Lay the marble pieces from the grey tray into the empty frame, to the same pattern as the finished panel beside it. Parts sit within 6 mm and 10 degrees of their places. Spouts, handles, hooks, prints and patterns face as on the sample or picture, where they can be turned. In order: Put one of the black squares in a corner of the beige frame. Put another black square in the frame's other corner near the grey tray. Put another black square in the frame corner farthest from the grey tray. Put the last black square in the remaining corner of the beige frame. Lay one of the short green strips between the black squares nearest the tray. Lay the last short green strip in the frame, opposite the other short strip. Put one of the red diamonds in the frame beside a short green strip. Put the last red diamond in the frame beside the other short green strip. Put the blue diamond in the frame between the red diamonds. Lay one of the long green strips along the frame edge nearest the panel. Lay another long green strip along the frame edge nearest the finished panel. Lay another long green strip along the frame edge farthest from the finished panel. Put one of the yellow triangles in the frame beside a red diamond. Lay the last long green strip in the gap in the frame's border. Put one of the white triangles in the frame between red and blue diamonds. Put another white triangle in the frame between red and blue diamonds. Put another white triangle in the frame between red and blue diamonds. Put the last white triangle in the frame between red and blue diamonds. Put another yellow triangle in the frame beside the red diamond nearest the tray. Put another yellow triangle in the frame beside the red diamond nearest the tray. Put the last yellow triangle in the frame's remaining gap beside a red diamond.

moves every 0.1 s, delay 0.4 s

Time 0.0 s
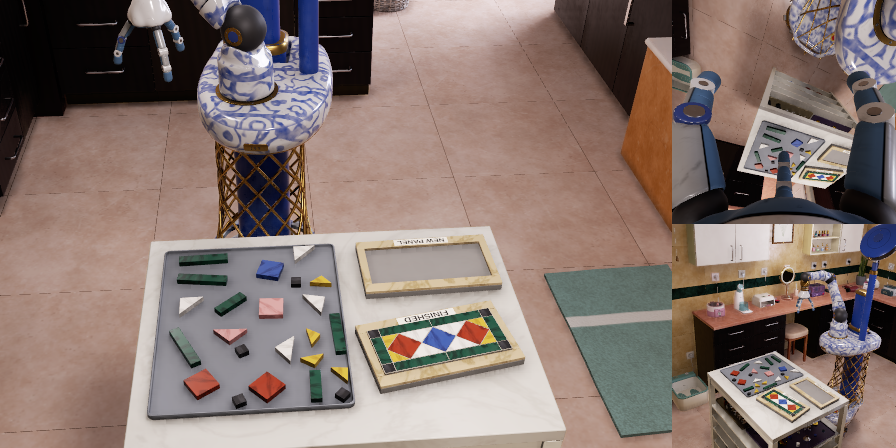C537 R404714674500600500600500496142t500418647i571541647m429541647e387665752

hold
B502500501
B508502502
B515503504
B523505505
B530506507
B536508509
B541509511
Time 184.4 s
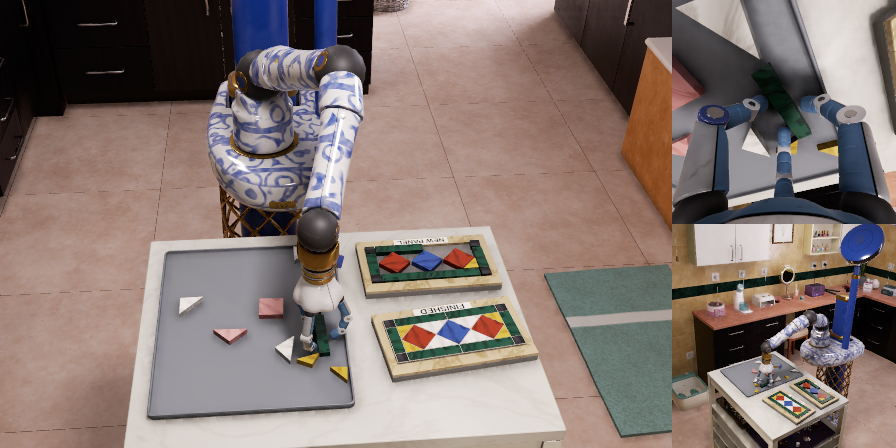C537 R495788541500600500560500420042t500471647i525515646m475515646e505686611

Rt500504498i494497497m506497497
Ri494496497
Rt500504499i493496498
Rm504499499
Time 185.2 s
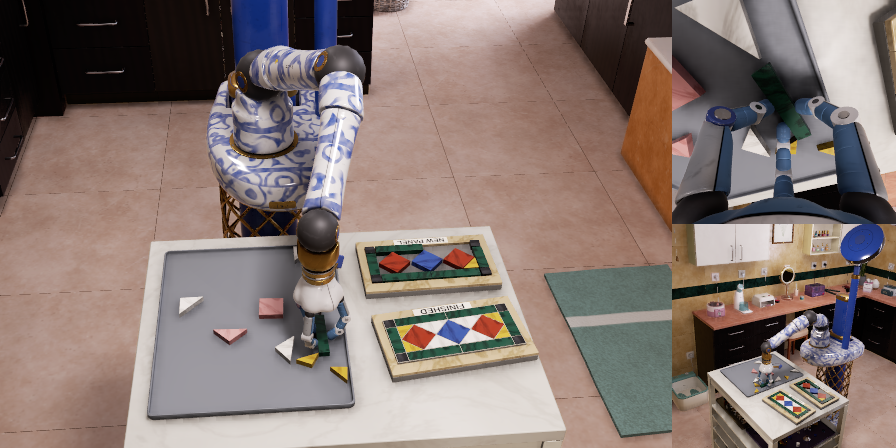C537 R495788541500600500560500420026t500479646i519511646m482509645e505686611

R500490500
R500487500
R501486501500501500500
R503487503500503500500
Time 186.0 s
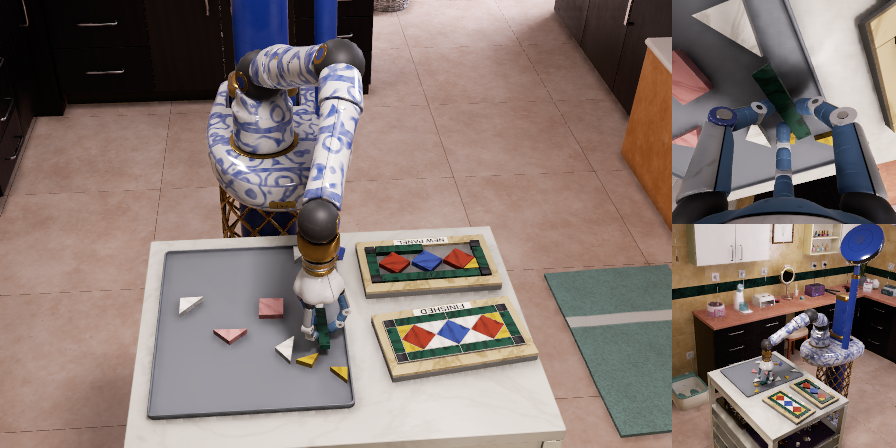C537 R495783541500600500558500419026t500480646i519512647m483509646e504684613

R537499538500525500500e529492534
R543500544501529500500e529492539
R546499547501531500500e527493542
R547499548500532500500e526496545
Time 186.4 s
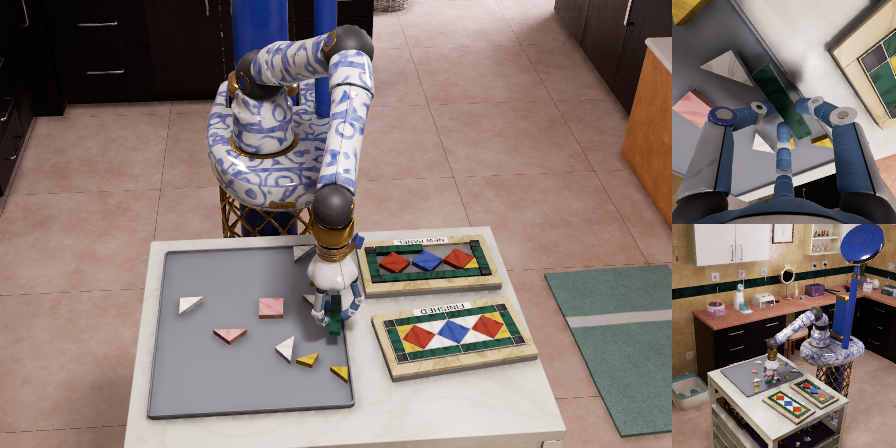C537 R503780548500600499543500410026t500480646i520511647m483510646e509680619

R546500548500532500500i493497497e524498546
R546500548501532500500e522501546
R546500548501533500500m503500499
R547500548500533500500
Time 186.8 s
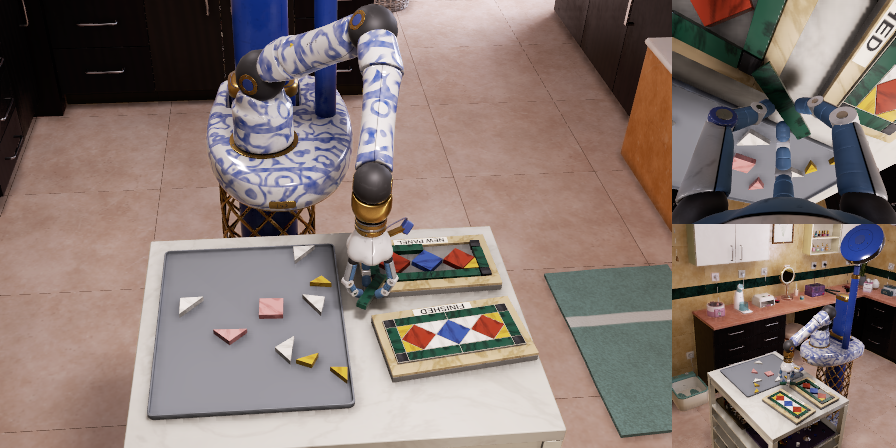C537 R521780567500600499502499400025t500480646i520511647m483508646e521676635

R544500545500530500500m504500499
R540501541500527499500i494496497
R533502534501523499500e509510531
R526502527501519500500
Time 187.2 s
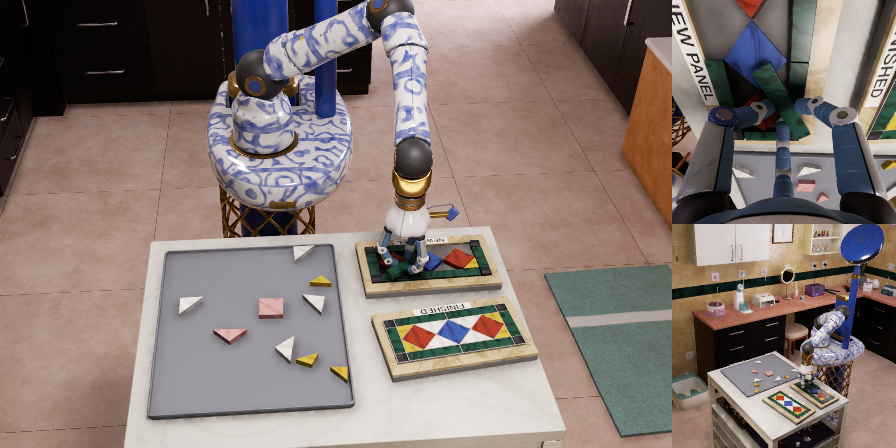C537 R541780587500600499456499410025t500480646i519511647m483508646e530676655

R519502519500513500500
R511502511500508499500
R505500505500504499500
R502500501
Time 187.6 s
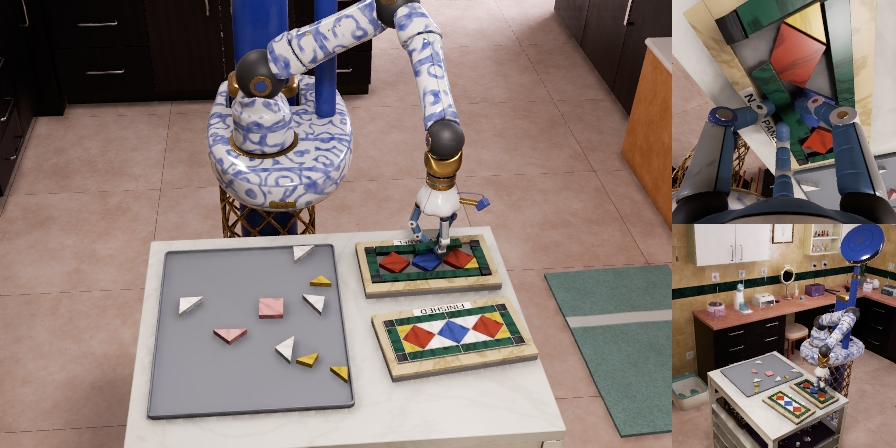C537 R557781604500600500426500433025t500480646i520511647m483508646e535680671

Rm505501498
hold
hold
hold
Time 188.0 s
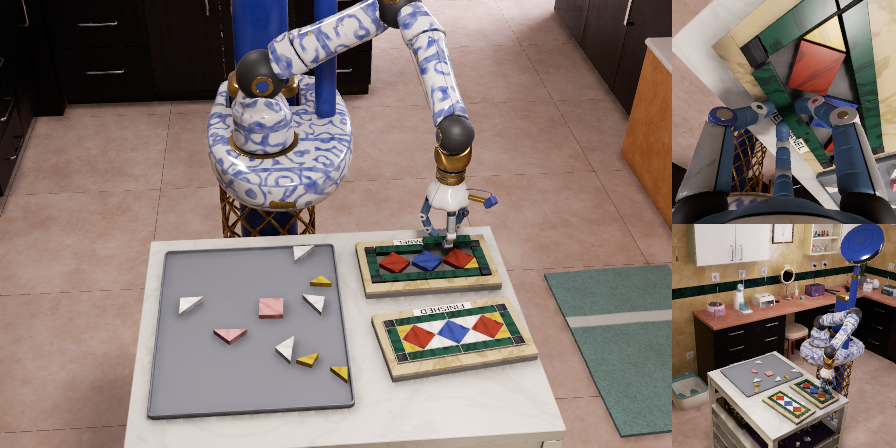C537 R561781608500600499419500441025t500480646i520511647m483508646e536682676

R499501499502499498500m503499499
R498502499503499497500
R498504499502500497500
R499505500
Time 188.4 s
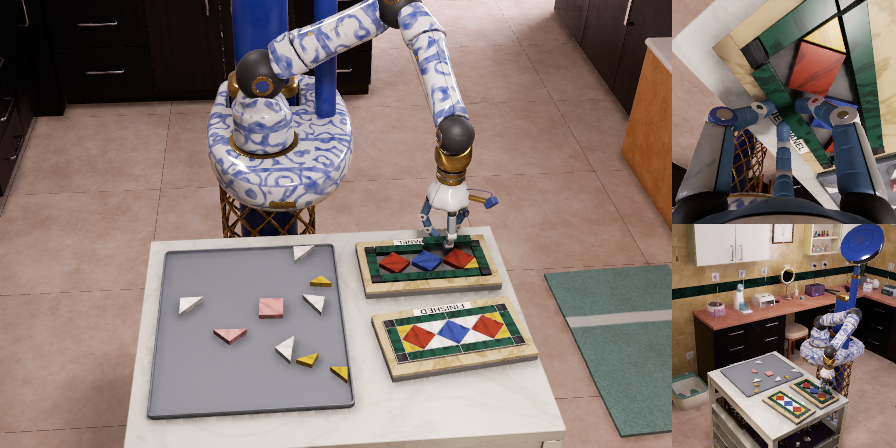C537 R562781608501600499419500441025t500480646i520511647m484509645e536682676

R500504500
hold
hold
hold
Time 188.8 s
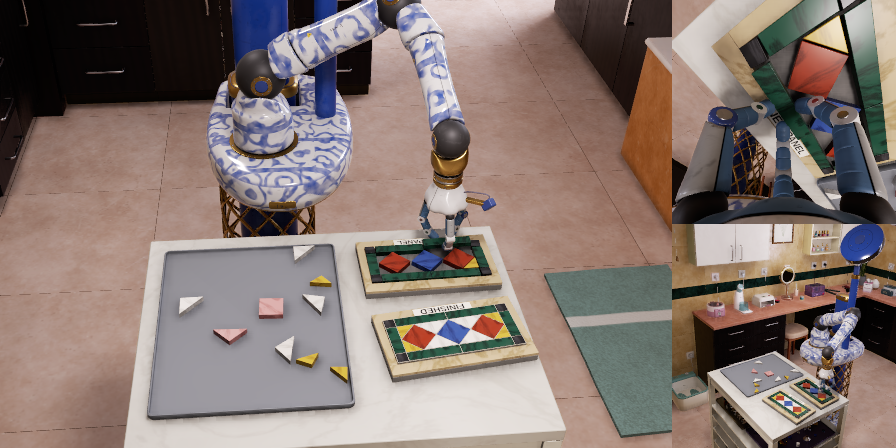C537 R561783608504600502420504441025t500480646i520511647m483508645e535681674

Rt500501499i497498499m502500499
Rt500501500i499500500m501500500
Rt500499500i501501500m499501500
Rt500498500i501501500m498501500
Rt500497500i502501500m498501500
Rt500497500m498501500
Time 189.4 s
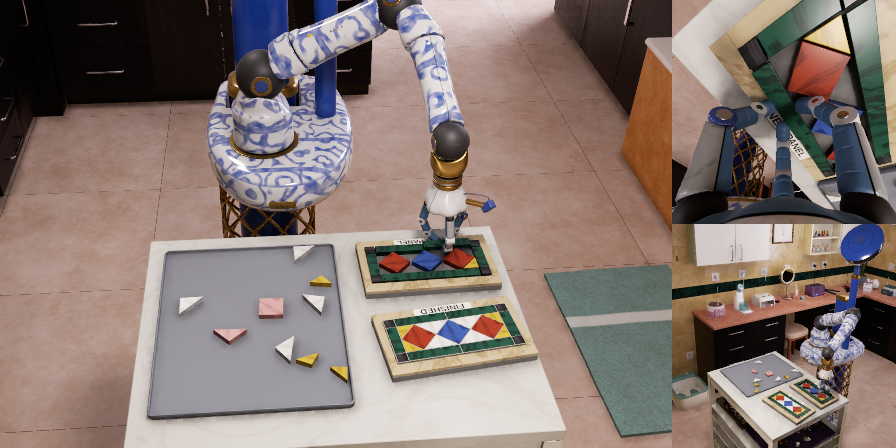C537 R561784608504600502420504441025t500480646i520511647m483508645e536681674

Rt500497500i501500499m497502500
Rm497503500
R500500502m498503501
R499500504
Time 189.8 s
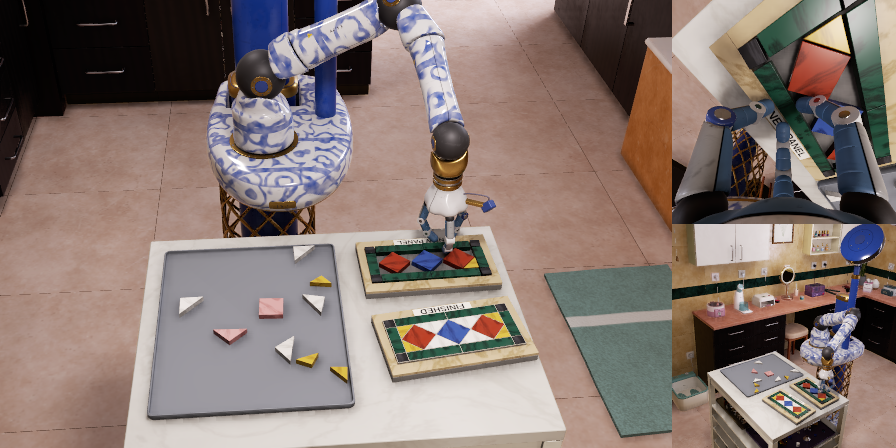C537 R561784608504600502420504441029t500478646i522512647m482509646e536681674

R499499504m499501501
hold
R500500501i499500500
hold
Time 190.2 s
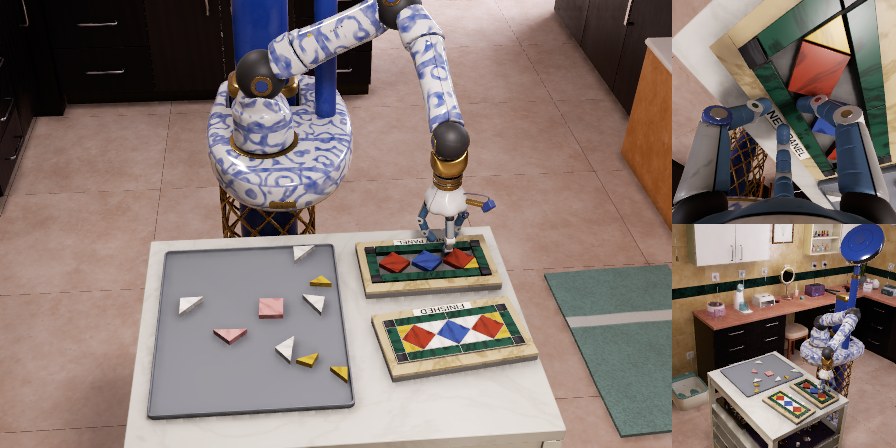C537 R561784608504600502420504441034t500475646i522512646m479512646e536681674

hold
Ri500500501
hold
hold
R500494500t500498501i502501500m499501500
